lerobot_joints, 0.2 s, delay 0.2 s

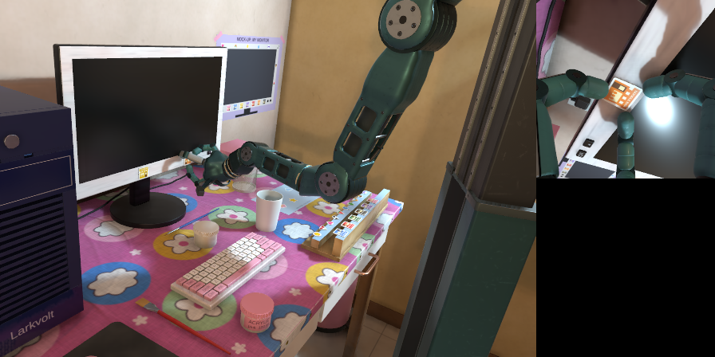R joints 33 10 83 13 -44 -17, 594 -274 149, 93 -36 0, 0 0 100, 38, tips 0 -27 136, 24 14 137, -24 14 137. Torso joints 688. Base. Camera 188 798 548, 14 -92 -36, -98 -19 11
{"j1.pos": 32.7, "j2.pos": 9.6, "j3.pos": 83.3, "j4.pos": 12.8, "j5.pos": -44.3, "j6.pos": -16.7, "grip.pos": 26, "thumb_x.pos": 0.0, "thumb_y.pos": -27.5, "thumb_z.pos": 136.1, "index_x.pos": 23.9, "index_y.pos": 13.8, "index_z.pos": 137.4, "middle_x.pos": -23.6, "middle_y.pos": 13.6, "middle_z.pos": 137.0, "t1.pos": 688.1, "forward.pos": 0.0, "left.pos": 0.0, "turn_left.pos": 0.0}

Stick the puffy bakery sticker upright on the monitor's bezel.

{"j1.pos": 33.2, "j2.pos": 3.8, "j3.pos": 95.4, "j4.pos": 12.1, "j5.pos": -50.6, "j6.pos": -3.9, "grip.pos": 28, "thumb_x.pos": 0.0, "thumb_y.pos": -28.5, "thumb_z.pos": 136.0, "index_x.pos": 25.4, "index_y.pos": 14.7, "index_z.pos": 136.8, "middle_x.pos": -24.9, "middle_y.pos": 14.8, "middle_z.pos": 137.0, "t1.pos": 688.1, "forward.pos": -0.1, "left.pos": 0.0, "turn_left.pos": 0.0}
